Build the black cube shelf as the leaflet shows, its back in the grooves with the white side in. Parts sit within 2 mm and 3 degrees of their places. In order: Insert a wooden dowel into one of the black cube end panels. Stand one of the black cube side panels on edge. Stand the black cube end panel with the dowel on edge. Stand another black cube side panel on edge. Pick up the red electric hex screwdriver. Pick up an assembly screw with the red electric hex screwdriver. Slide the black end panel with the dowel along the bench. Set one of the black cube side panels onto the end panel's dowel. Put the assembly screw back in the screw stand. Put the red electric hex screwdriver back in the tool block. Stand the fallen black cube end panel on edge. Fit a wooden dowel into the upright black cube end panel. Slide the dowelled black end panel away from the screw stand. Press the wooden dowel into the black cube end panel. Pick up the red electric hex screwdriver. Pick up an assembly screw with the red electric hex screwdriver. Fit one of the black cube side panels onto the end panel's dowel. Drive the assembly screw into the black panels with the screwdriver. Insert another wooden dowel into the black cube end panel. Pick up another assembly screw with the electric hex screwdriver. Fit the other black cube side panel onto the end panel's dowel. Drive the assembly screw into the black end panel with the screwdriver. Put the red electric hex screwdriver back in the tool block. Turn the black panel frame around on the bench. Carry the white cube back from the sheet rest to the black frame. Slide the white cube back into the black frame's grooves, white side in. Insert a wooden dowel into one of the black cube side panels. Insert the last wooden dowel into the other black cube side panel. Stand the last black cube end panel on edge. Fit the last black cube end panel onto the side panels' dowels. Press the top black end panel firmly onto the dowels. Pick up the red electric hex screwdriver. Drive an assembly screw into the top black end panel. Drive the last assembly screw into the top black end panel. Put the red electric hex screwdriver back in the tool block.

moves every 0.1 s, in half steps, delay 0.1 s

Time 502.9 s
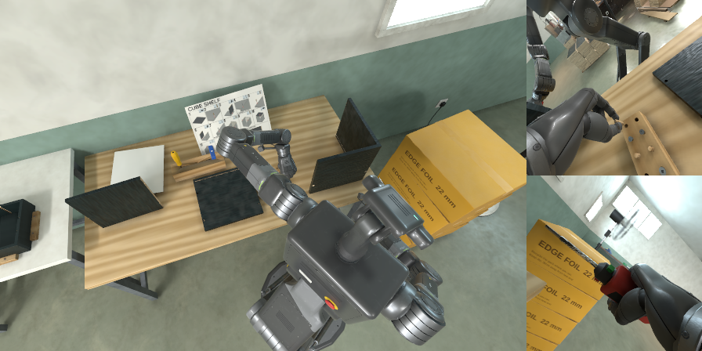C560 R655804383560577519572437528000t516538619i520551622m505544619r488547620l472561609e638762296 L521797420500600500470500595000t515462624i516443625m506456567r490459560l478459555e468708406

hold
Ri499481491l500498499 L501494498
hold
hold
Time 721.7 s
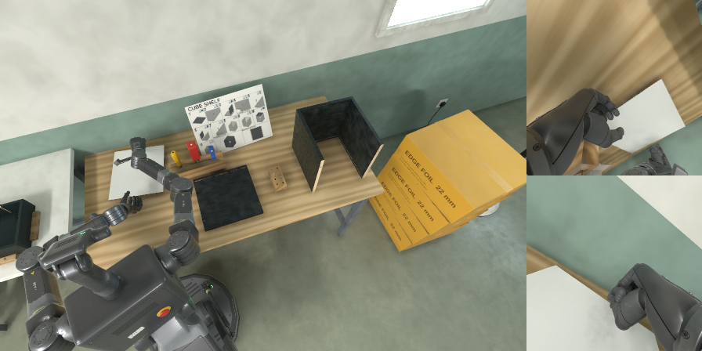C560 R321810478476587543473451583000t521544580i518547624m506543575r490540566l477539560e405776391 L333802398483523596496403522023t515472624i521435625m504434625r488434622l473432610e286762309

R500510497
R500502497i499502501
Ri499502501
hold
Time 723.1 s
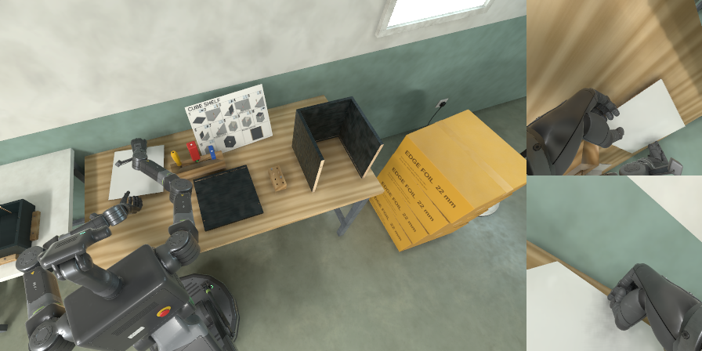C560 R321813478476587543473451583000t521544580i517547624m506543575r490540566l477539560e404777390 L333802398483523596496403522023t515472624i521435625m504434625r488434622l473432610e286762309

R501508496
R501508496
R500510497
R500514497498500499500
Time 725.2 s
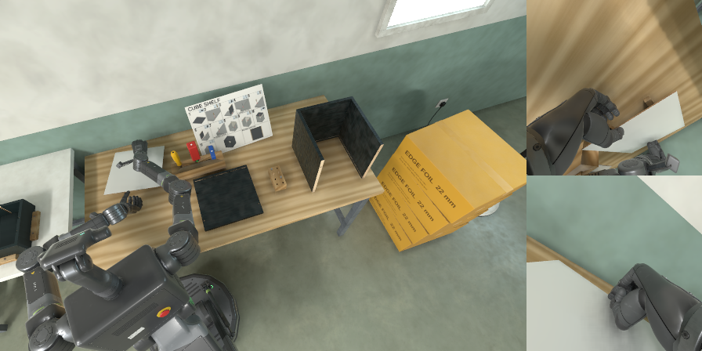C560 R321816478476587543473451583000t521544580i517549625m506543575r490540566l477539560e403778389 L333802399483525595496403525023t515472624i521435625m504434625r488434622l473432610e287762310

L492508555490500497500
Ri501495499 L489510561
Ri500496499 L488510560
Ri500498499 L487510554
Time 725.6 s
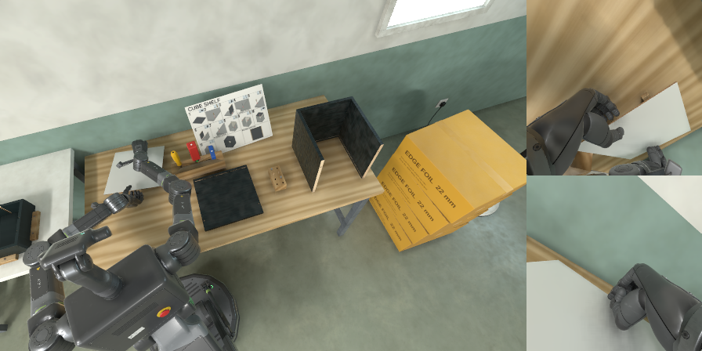C560 R321816478476587543473451583000t521544580i518548625m506543575r490540566l477539560e403778389 L332805409484532593494405532023t515472624i521435625m504434625r488434622l473432610e293761314

L490506544
Ri500498499 L493504531
Ri500499500 L497500516
Ri500499500
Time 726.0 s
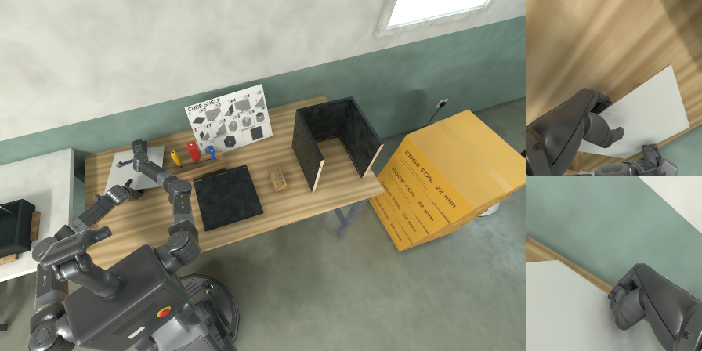C560 R321816478476587543473451583000t521544580i517549625m506543575r490540566l477539560e403778389 L330806418484532593494405532023t515472624i521435625m504434625r488434622l473432610e299761318

hold
Ri500496499
hold
Lt500495500i500503500m500505500r500505500l500506499
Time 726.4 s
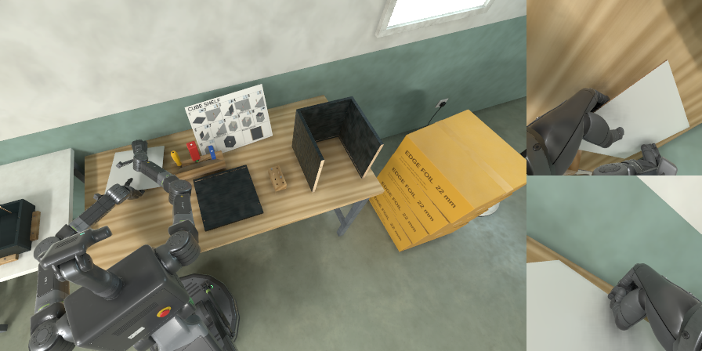C560 R321816478476587543473451583000t521544580i517549625m506543575r490540566l477539560e403778389 L330807419484532593494405532023t515472624i521435625m504434625r488434622l473432610e299762318

hold
Lt500495500i500504500m500505500r500505500l500506500
Lt500496500i500504500m500505500r500505500l500504500
Ri501496499 Lt500496500i500504500m500505500r500505500l500505500
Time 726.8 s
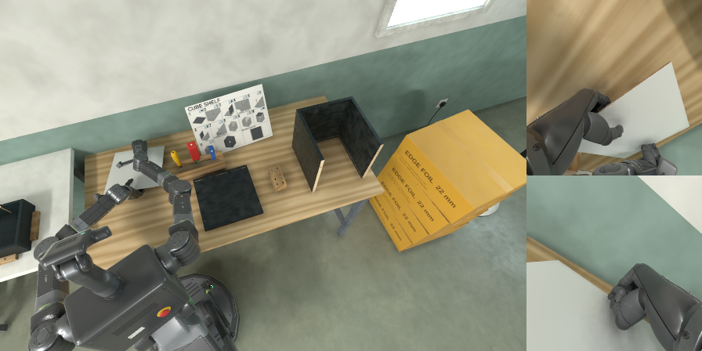C560 R321816478476587543473451583000t521544580i517548625m506543575r490540566l477539560e403778389 L330807419484532593494405532015t515468624i521437625m504439625r488438622l473437609e299762318

Lt500496500i500504500m500505500r500505500l500505500
Lt500496500i500504500m500505500r500505500l500505500
Ri500497499 Lt500496500i500504500m500505500r500505500l500505500
Lt500495500i500504500m500504500r500504500
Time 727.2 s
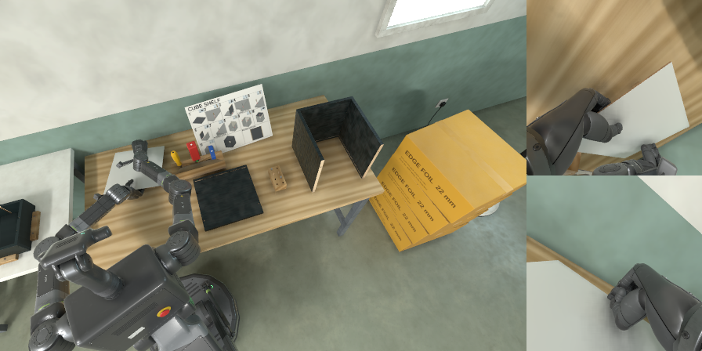C560 R321816478476587543473451583000t521544580i518547624m506543575r490540566l477539560e403778389 L330807419484532593494405532004t515463624i521443625m504445625r488445622l473444609e299762318

Lt500500499i500504501m500501500r500501499l500501500
Lt500500499i500504500r500500499l500499500
Lt502479492i499508496m501506497r500503499l501501500
Lt505462482i499516491m501511495r501504498l501502499
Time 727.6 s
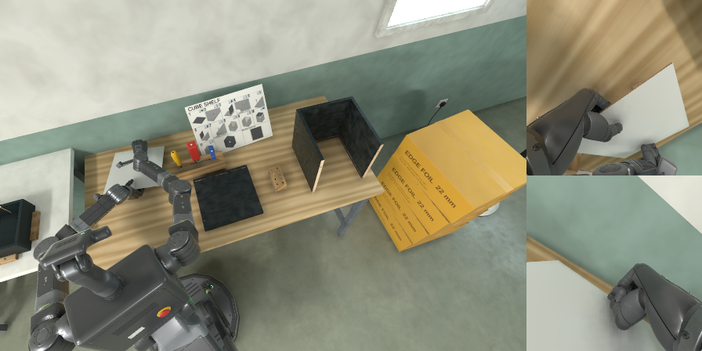C560 R321816478476587543473451583000t521544580i517548624m506543575r490540566l477539560e403778389 L330807419484532593494405532002t515464625i521447626m503447626r487447622l472446609e299762318

Lt507452470i498522486m501515492r501507497l501503499
L500498497500500500500t507455471r501508496
Ri500498499 Lm501515491l500503499
hold
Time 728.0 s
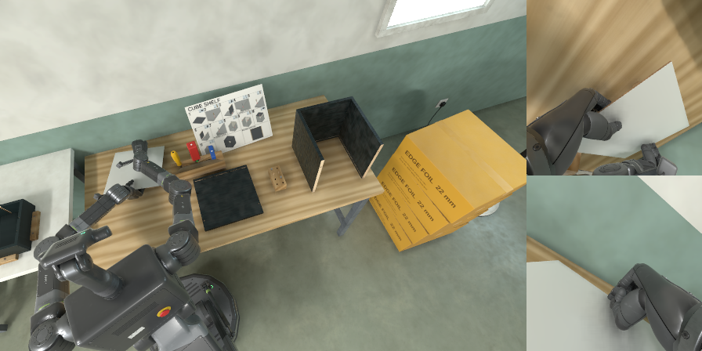C560 R321816478476587543473451583000t521544580i517547624m506543575r490540566l477539560e403778389 L330807419484532593495405532000t516459624i522448625m506448626r487447622l473446609e299761318

hold
Ll501504499
hold
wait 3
R501498496 L500496497504500498500
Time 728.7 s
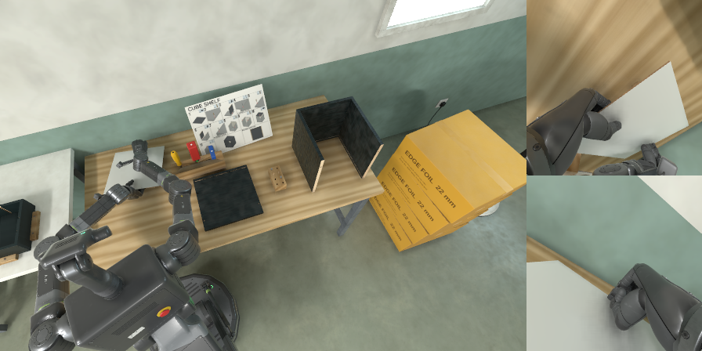C560 R321816478476587543473451583000t521544580i517547624m506543575r490540566l477539560e403778389 L330807419484532593495405532000t515459624i522448624m502448626r487447621l472446609e299761318

R501490496i500499500 L500494497511500499500
R501480496 L501490496518500499500
R500470497i500501500 L501488496523500500500
R500462497 L501486496526500503500
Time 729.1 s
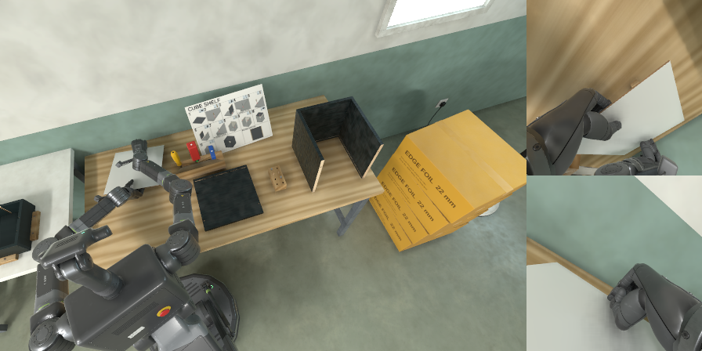C560 R321814478476587543473451583000t521544580i517546624m506543575r490540566l477539560e403778390 L330806419484524596496403524000t515459624i522447625m502448626r487448621l472448609e298762317

R500460497 L500486497526500503500
R501462496e505482509 L500484497527500504500
R501464496 L498486496526500503500
R500462497 L501486496526500503500
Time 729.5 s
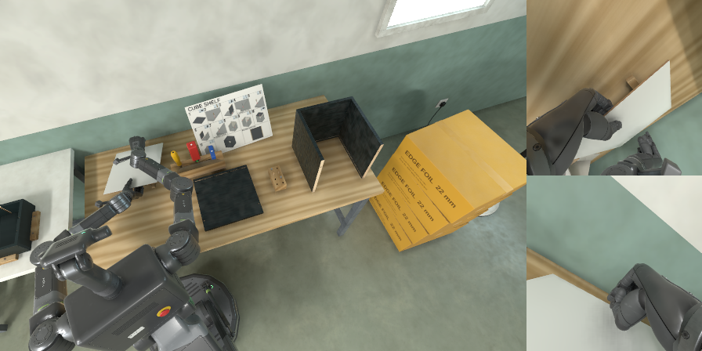C560 R321808478476587543473451583000t521544580i518545624m506543575r490540566l477539560e405775391 L330803419483507598499400507000t516459624i522447625m502449625r487450620l473450608e295765315

R500464497 L500486497527500504500
R500462497 L500486497527500504500
R501464496 L500486497527500504500t505456471m503515492r501502499
R500468497 L500486497523500503500
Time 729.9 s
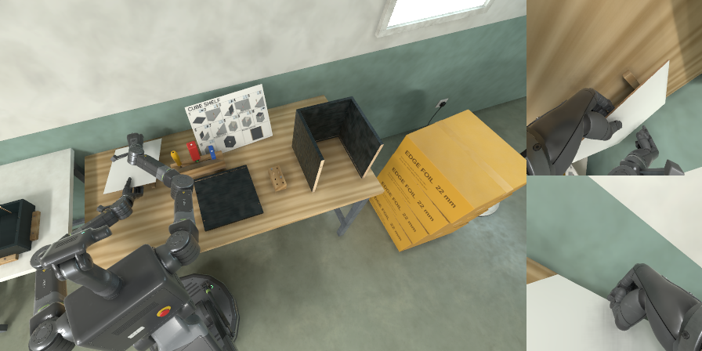C560 R321801478476587543473451583000t521544580i518545624m506543575r490540566l477539560e406772393 L330800419483490598501400491000t516459624i522446625m503449625r488452620l473450608e293769312

R500476497 L498490499520500504500
R500484497
L500496497507500501500
hold
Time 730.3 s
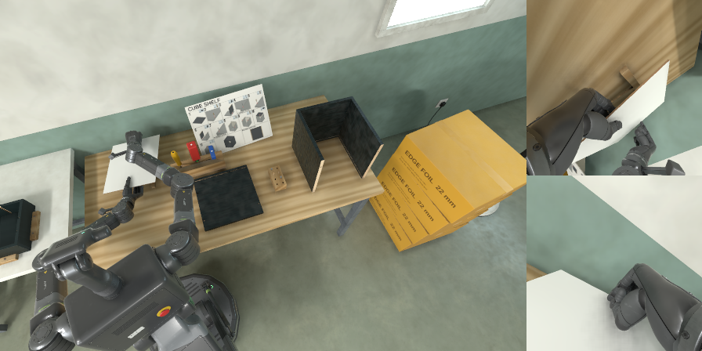C560 R321797478476587543473451583000t521544580i518545624m506543575r490540566l477539560e406771393 L330799419483480597503402481000t516459624i522446625m503449625r488451620l473450608e293773311

hold
Ri499503501
hold
Ri499503501
Ri499504501 L501494498504500501500
Lm502516490r500501500
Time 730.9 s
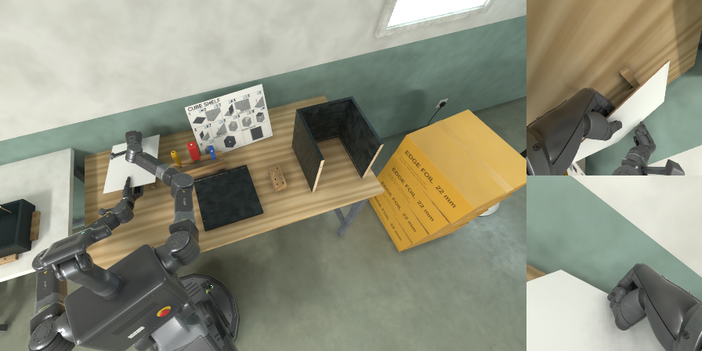C560 R321797478476587543473451583000t521544580i517547624m506543575r490540566l477539560e406771393 L330798419483480597503402480000t516459624i522446625m503449625r488451620l473450608e293773310

hold
Ri499504501
Ri499505501
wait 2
Ri499505502 Lt503456471r500502499
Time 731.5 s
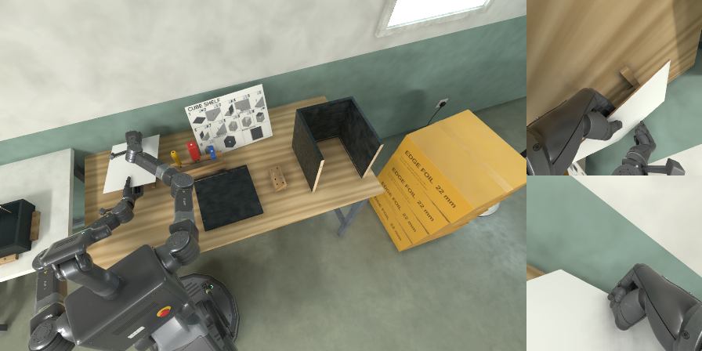C560 R321797478476587543473451583000t521544580i517547624m506543575r490540566l477539560e406771393 L330798419484480597503402480000t517459624i522446625m505448625r488451620l473450608e293773310

hold
hold
Ri499502500
R504486495i499503501
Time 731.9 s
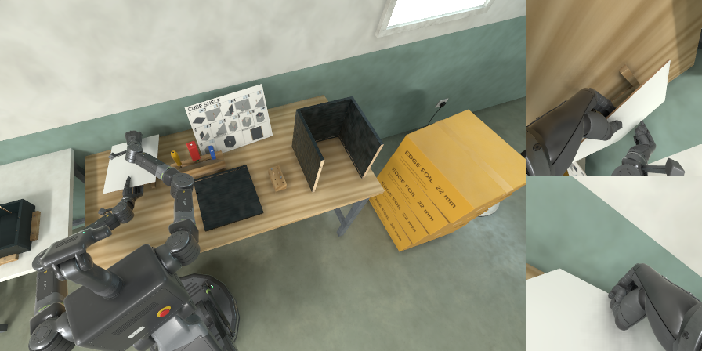C560 R321797478476587543473451583000t521544580i517552626m506543575r490540566l477539560e406771393 L330798419484480597503402480000t517459624i522446625m505448625r488451620l473450608e293773310

R509464492i500501500
R516434490502498501500i500499500
R521408484i501496499e533468516
R526392480502498501500i501496499e537460517
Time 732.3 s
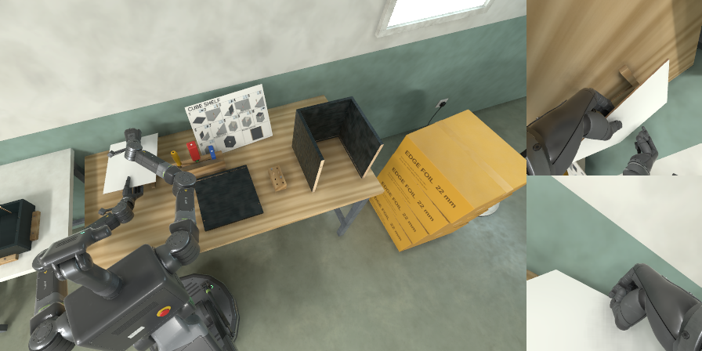C560 R323790477475587543472451583000t521544580i516553626m506543575r490540566l477539560e409769394 L330798419483479596503402479000t517459624i522447625m505448625r488451620l473450608e293773310

R528384479503498500500i501496499e533456516
R528382479503496500500e528456513
R526384480503496500500e525456510
R528384481e521454509 L500496497500500500500
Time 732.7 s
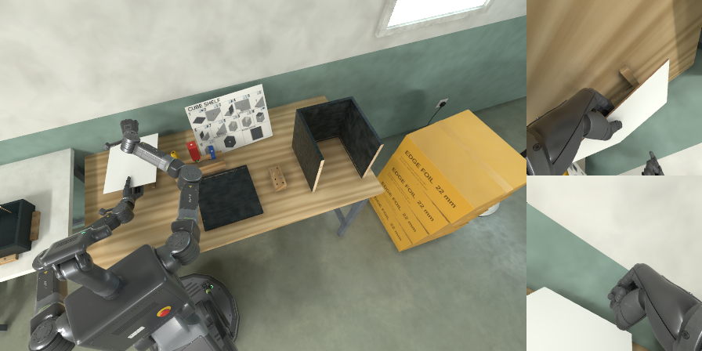C560 R329768474474586544471449581000t521544580i517549625m506543575r490540566l477539560e416761398 L330798419483479596503402479000t517459624i522447625m505448625r488451620l473450608e293773310

R528386481502498501500e517454508
R528384481502498501500
R528382479504496501500
R532384477
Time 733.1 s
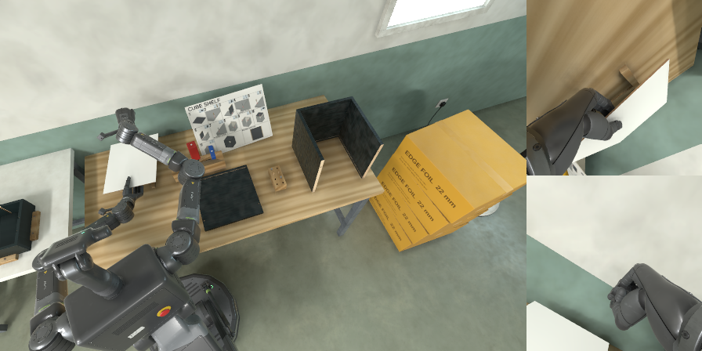C560 R334747471473585545470448580000t521544580i518548625m506543575r490540566l477539560e420753399 L330798419483480597503402480000t517459624i522447625m505448625r488451620l473450608e293773310

R537390473504496501500
R551404469504496501500 Lt503456472i497523488r501503499
R571422457507494501500e562480499
R587448447507492501500e588492496
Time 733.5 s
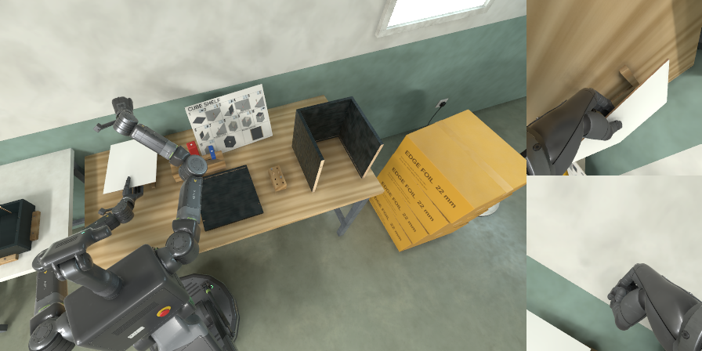C560 R342727466471584547468446578000t521544580i518548625m506543575r490540566l477539560e424745400 L330798419483480597503402480000t517459624i522446625m505448625r488451620l473450608e293773310

R597468440509490502500e606506490 L500496497
R600484439509490502500e609514483
R600488439509490502500e615514472
R600490437507490501500e614508464
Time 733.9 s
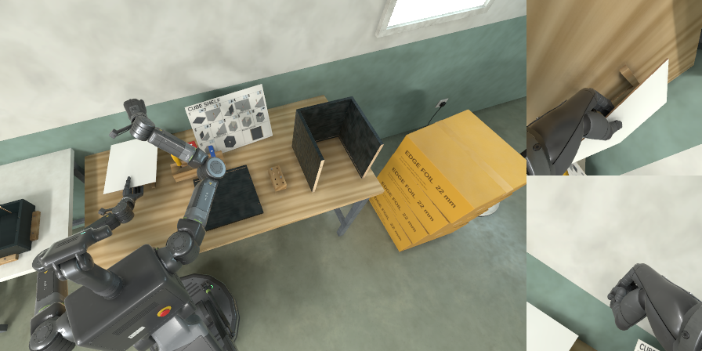C560 R361721455468580550465440572000t521544580i518548625m506543575r490540566l477539560e443745398 L330798419483480597503402480000t517459624i522446625m505448625r488451620l473450608e293773310

R601488435507490501500e617504453
R603488436509490502500e623498440
R601490438509490502500
R601490438507490503500
